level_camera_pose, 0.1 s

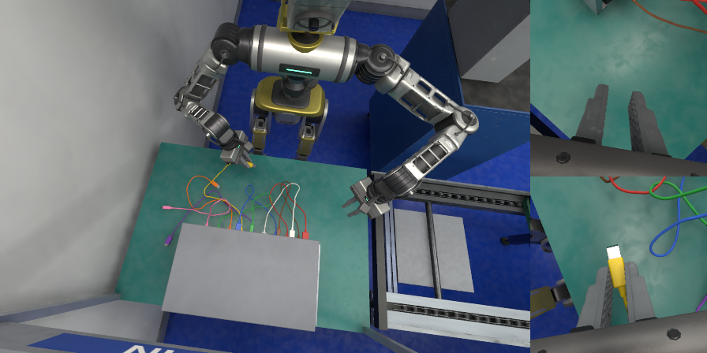R -33 835 365, 42 89 -18, -31 -5 -95, 14. L 305 779 180, -31 94 -15, -45 0 89, 22. Base. Camera 971, 4 94 35, 100 -4 0
R492709341542589482469495405014 L576695295469594485455500589022 B500500500

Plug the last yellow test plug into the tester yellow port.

R496704333537589473447496415000
